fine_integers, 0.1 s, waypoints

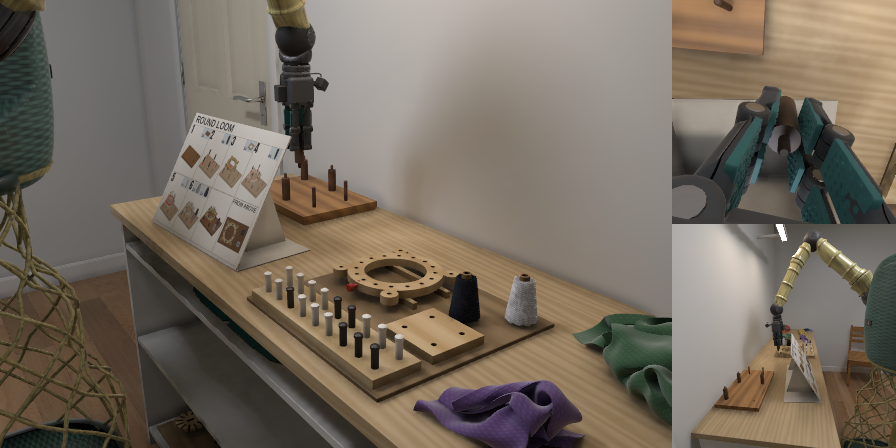R 670 -228 225, 0 0 -100, -22 -98 0, 18. Base. Camera -97 -1460 521, 55 77 -33, 81 -58 -1
66970,-22777,22534,31182,-3490,-54,1814,0,0,0

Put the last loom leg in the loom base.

69760,-10477,22318,31363,-2401,59,914,-4,3,0
